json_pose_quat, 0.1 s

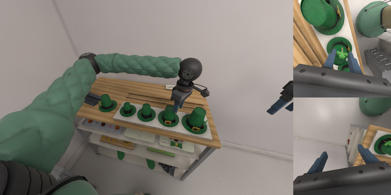R 551 -455 216, 0 0 -100, -42 91 0, 89. L 527 -53 148, 0 1 -100, -85 53 0, 35. Base. Head 14 39. Camera 143 15 516, 74 19 -64, 25 -97 -1
{"right": {"position": [0.551, -0.455, 0.216], "rotation": [0.001, 0.216, -0.976, -0.001], "gripper": 0.089}, "left": {"position": [0.527, -0.053, 0.148], "rotation": [0.002, -0.483, 0.875, 0.003], "gripper": 0.035}, "base": [0.000, 0.000, 0.000], "head": [0.249, 0.687]}

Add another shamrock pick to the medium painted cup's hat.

{"right": {"position": [0.551, -0.454, 0.216]}, "left": {"position": [0.527, -0.055, 0.119], "rotation": [0.003, -0.484, 0.875, 0.001], "gripper": 0.031}, "head": [0.251, 0.688]}
